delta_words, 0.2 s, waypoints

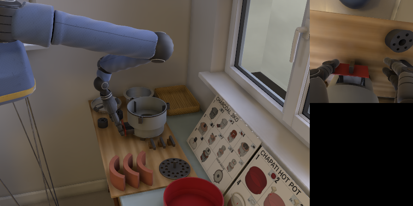R -188 1021 1548, 26 96 8, -32 1 95, 124, tips 0 -74 177, 15 73 179, -15 73 178. Camera 1847, 0 50 87, 100 -1 0

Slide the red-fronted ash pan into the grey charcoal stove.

R right 3 away 20 tipaway 0 open 1t500499500i500500500m500499500
